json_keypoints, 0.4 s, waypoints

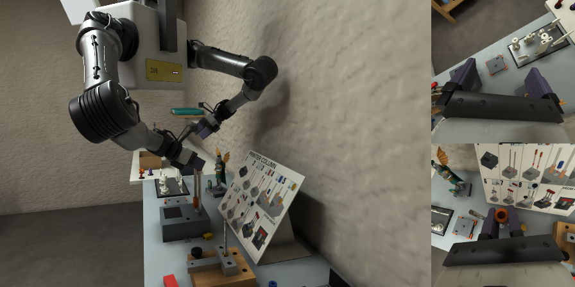R 235 -22 262, 38 76 -53, 89 -45 0, 20. L 57 278 322, -65 -40 -64, -20 91 -37, 94. Camera 725 -807 505, -46 87 -18, 88 47 0
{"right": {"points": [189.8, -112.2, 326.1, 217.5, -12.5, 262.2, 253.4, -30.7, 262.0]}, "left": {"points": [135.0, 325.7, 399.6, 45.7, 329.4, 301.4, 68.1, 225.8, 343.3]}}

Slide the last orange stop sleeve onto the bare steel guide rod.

{"right": {"points": [190.1, -112.8, 206.0, 226.8, -17.6, 142.0, 244.7, -26.7, 141.9]}}
